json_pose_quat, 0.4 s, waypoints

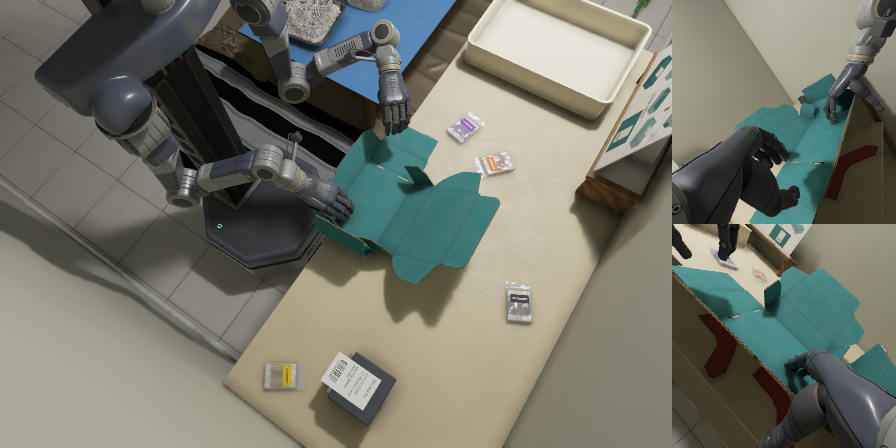R 420 -38 9, 10 6 -99, 96 26 11, 96, tips 15 -13 123, 21 106 124, 4 109 125, -13 106 122, -28 104 103. L 447 212 78, 29 -43 -86, -59 62 -51, 40, tips 15 -19 124, 21 -74 125, 4 -74 125, -13 -75 122, -27 -77 109. Base. Camera 795 -418 1194, -26 26 -93, 83 56 -7
{"right": {"position": [0.420, -0.038, 0.009], "rotation": [0.021, 0.604, 0.795, 0.054], "gripper": 0.096, "thumb": [0.015, -0.013, 0.123], "index": [0.021, 0.106, 0.124], "middle": [0.004, 0.109, 0.125], "ring": [-0.013, 0.106, 0.122], "little": [-0.028, 0.104, 0.103]}, "left": {"position": [0.447, 0.212, 0.078], "rotation": [0.060, -0.347, 0.899, -0.261], "gripper": 0.040, "thumb": [0.015, -0.019, 0.124], "index": [0.021, -0.074, 0.125], "middle": [0.004, -0.074, 0.125], "ring": [-0.013, -0.075, 0.122], "little": [-0.027, -0.077, 0.109]}, "base": [0.000, 0.000, 0.000]}

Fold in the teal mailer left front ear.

{"right": {"position": [0.416, -0.038, 0.002], "rotation": [0.007, 0.605, 0.795, 0.040], "gripper": 0.089, "middle": [0.004, 0.090, 0.127], "ring": [-0.013, 0.107, 0.122], "little": [-0.028, 0.104, 0.102]}, "left": {"position": [0.416, 0.214, 0.076], "rotation": [0.043, -0.209, 0.926, -0.311], "gripper": 0.039, "little": [-0.028, -0.077, 0.109]}}
